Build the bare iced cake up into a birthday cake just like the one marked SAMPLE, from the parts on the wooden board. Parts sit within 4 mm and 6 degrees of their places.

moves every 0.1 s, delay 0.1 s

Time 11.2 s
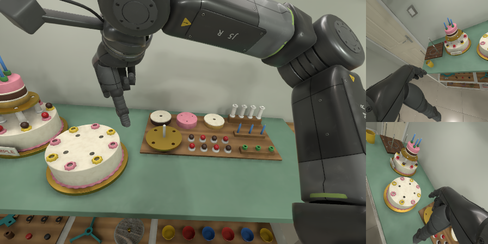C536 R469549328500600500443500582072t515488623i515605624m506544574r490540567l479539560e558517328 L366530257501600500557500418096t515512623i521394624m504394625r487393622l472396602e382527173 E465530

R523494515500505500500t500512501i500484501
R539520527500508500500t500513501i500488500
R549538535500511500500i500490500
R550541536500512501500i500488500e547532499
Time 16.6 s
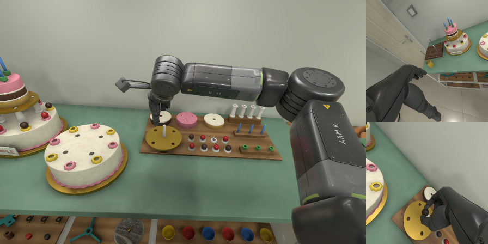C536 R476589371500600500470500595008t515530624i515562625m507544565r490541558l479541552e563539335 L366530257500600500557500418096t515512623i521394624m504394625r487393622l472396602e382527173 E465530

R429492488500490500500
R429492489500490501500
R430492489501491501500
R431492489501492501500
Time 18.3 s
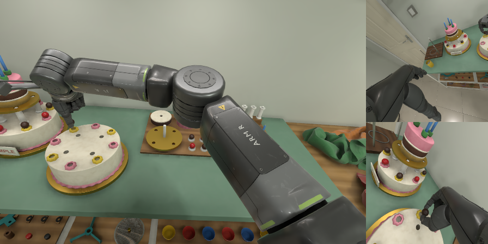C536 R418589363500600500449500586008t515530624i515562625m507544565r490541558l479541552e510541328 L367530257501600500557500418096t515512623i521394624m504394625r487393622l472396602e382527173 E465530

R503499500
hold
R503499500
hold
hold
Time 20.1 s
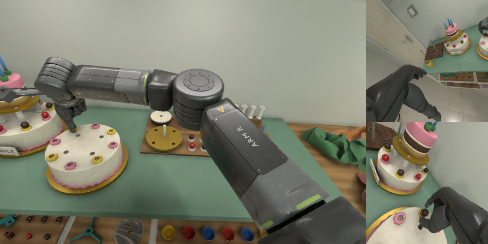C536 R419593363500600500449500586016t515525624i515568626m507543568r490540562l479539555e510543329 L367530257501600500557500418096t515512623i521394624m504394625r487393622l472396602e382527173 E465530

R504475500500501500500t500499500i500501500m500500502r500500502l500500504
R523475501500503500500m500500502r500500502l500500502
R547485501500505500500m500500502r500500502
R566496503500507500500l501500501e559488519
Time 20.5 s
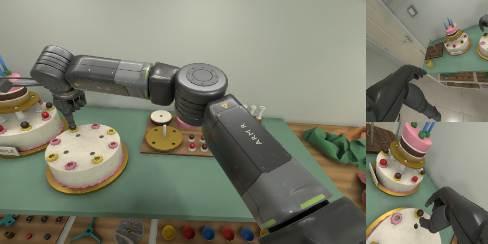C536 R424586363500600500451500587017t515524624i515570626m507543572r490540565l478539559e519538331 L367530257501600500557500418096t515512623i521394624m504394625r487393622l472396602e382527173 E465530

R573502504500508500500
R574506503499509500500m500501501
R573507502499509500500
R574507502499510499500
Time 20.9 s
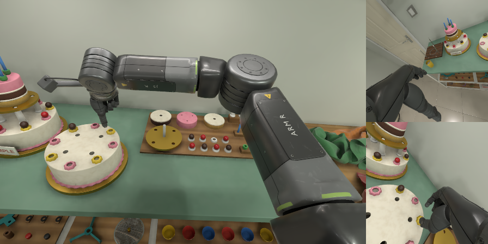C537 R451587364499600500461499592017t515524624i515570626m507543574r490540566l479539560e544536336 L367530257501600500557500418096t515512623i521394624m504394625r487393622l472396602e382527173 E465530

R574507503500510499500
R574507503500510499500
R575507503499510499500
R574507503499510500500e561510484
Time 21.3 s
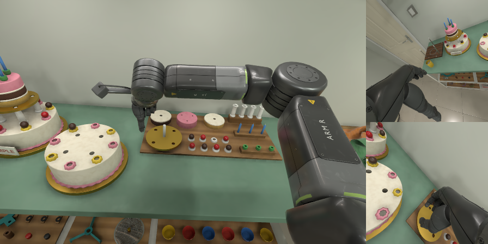C537 R480590365500600501474499596018t515524624i515570626m507544574r490540566l479539560e569540334 L367530257501600500557500418096t515512623i521394624m504394625r487393622l472396602e382527173 E465530

R573507503499510500500e560511479
R573507503500509499500
R573508502500508499500
R567515502500506499500
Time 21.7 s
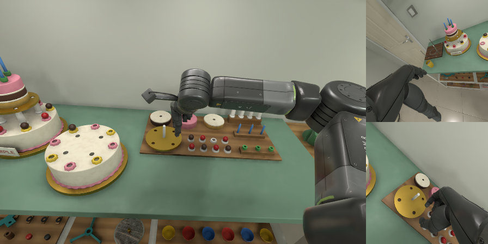C536 R508593367500600500486500599018t515524624i515570626m507544574r490540566l479539560e593546324 L366530257501600500557500418096t515512623i521394624m504394625r487393622l472396602e381527173 E465530

R558522502500505500500
R537527501
R518525500
R505516500
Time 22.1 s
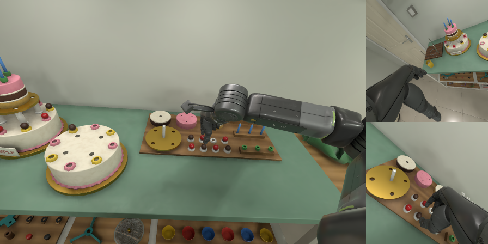C536 R527602368499600500492500600018t515524624i515570626m507544574r490540566l479539560e605553315 L366530257500600500557500418096t515512623i521394624m504394625r487393622l472396602e381527173 E465530

hold
hold
R500499499
hold
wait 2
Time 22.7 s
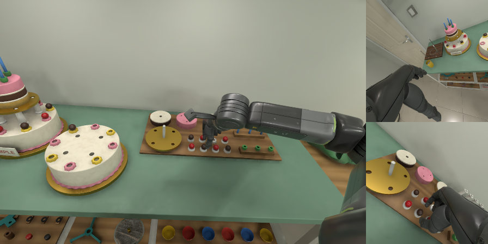C536 R528605368500600500492500600018t515524624i515570626m507544574r490540566l479539560e605554315 L366530257500600500557500418096t515512623i521394624m504394625r487393622l472396602e381527173 E465530

hold
R498499500
hold
hold
R500499499
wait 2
R500506500
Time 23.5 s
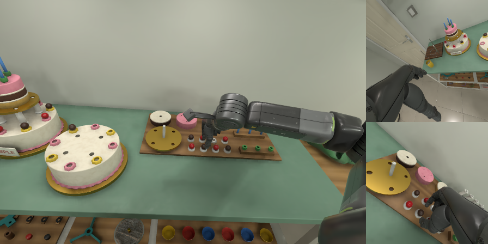C536 R528605368500600500492500600018t515524624i515570626m507544574r490540566l479539560e605554315 L366530257500600500557500418096t515512623i521394624m504394625r487393622l472396602e381527173 E465530

R500513501t500502500i499498500
R500516501t500503500i500495499r500500499l500500499
R500513501t500501500i500497500r500501500l500499500
R500508500500500500500t500504500i500495500r500500501
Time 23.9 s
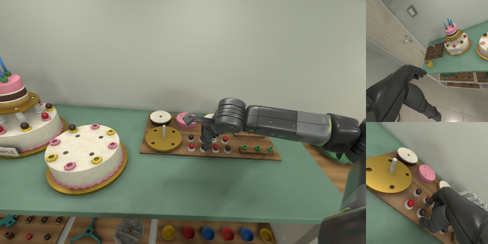C536 R528610368500600500492500600014t515526624i515567625m507544574r490540566l479539559e604554316 L366530257500600500557500418096t515512623i521394624m504394625r487393622l472396602e381527173 E465530

Ri500496500r500500501
R500501499t500504500i500495500
Rt500504500i501495500
Rt500501500i500500499
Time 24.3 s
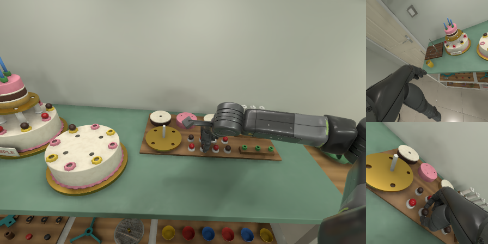C536 R528612368500600500492500600009t515530624i515563626m507544574r490540566l479539560e604554316 L366530257500600500557500418096t515512623i521394624m504394625r487393622l472396602e381527173 E465530

Rt501503499i501495498m499500499r500500499l500501499
Rt501506498i501492497m500500497r500500497l500500498
Ri501492498l501500497
Rm500500497r500500497l501500497
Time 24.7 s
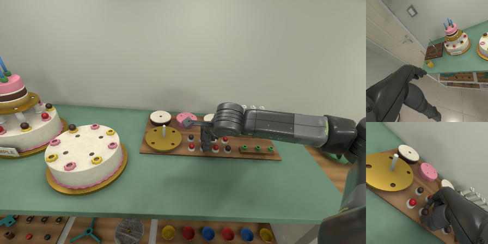C536 R528612368500600500492500600008t515530624i516562625m506544572r490540565l479539558e604554316 L366530257500600500557500418096t515512623i521394624m504394625r487393622l472396602e381527173 E465530

R500492499m500500497r500500497
R499479499500499500500m500500497r500500497l500500498
R485470495500497500500m500500497r500500497l500500498
R462471488500494500500e478484520
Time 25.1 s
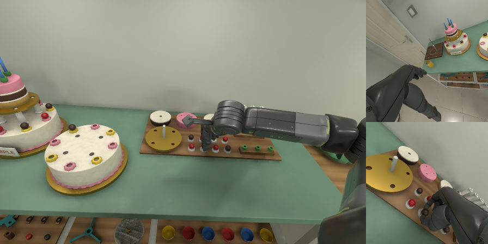C536 R527607368500600500491500600008t515530624i516561625m507544569r490540561l479539555e603553316 L366530257500600500557500418096t515512623i521394624m504394625r487393622l472396602e381527173 E465530

R442478481500491500500m500500497r500501498l500501498
R433482479500490500500
R430484477500489500500
R430484477500488500500i501494499m500500498r499501499l500501499e443478527
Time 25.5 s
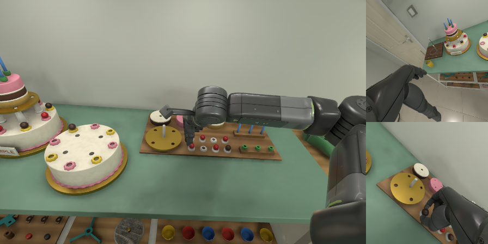C536 R505599361500600500479500598008t515530624i516561625m507544566r490541559l479540553e586545328 L366530257500600500557500418096t515512623i521394624m504394625r487393622l472396602e381527173 E465530

R431484477500487500500
R431483477500487500500
R431483476500487501500
R431484476500487501500
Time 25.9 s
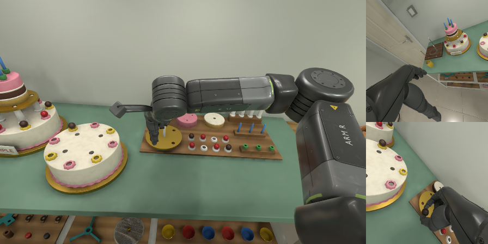C537 R477592351501600500463500593008t515530624i516561625m507544564r490542558l478541552e562537335 L367529256500600500557500418096t515512623i521394624m504394625r487393622l472396602e382527173 E465530

R432484477500487501500e440486502
R432484477500487501500
R433484477500488501500
R432485477500489501500
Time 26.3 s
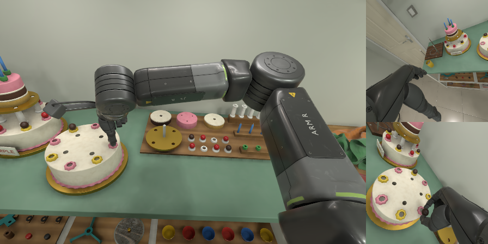C536 R449587343500600500447500585008t515530624i516561625m507544564r490542558l478541552e538533335 L366530257500600500557500418096t515512623i521394624m504394625r487393622l472396602e382527173 E465530

R434489479500491500500
R437497480500493501500
R452508484500495501500
R474518491
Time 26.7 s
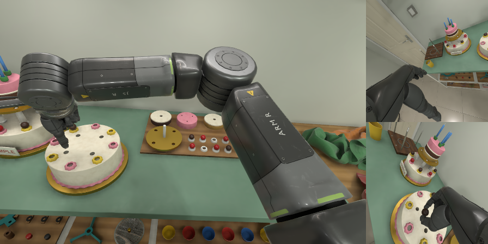C536 R423584334501600499437501578008t515530624i516561625m507544564r490542558l478541552e515534329 L367530257501600500557500418096t515512623i521394624m504394625r487393622l472396602e382527173 E465530

R492519498
hold
R502502500
hold
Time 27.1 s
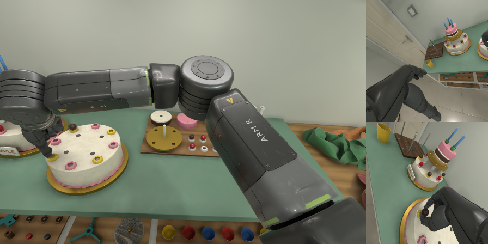C536 R418590333500600499436501577008t515530624i516561625m507544564r490542558l478541552e513537328 L367530257500600500557500418096t515512623i521394624m504394625r487393622l472396602e382527173 E465530

hold
hold
hold
hold
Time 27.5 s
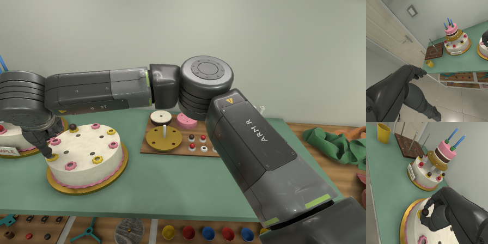C536 R418590333500600499436501577008t515530624i516561625m507544564r490542558l478541552e513537328 L367530257501600500557500418096t515512623i521394624m504394625r487393622l472396602e382527173 E465530

hold
R502498500
R503498501
hold
R502499500
hold
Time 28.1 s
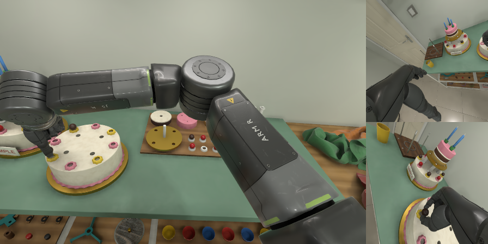C536 R419590333500600499436501577008t515530624i516561625m507544564r490542558l478541552e513537329 L367530257501600500557500418096t515512623i521394624m504394625r487393622l472396602e382527173 E465530

hold
R501505500
R501510500t501505499i500495499r500501499
R502510500t500502500i500498500r500501500
Rt500499500i500501500r500499500
R502501500t500499500r500499500
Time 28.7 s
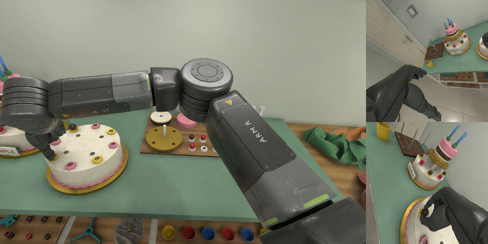C536 R419593333500600499436501577009t515529624i515562626m507544564r490542558l478541552e513538329 L367530257501600500557500418096t515512623i521394624m504394625r487393622l472396602e382527173 E465530

Rt500498500i500502500
R501499500t500498500i500502500
Rt500495500i500506500m500500502r500500501l500500501
Rt500497500m500500504r500499504
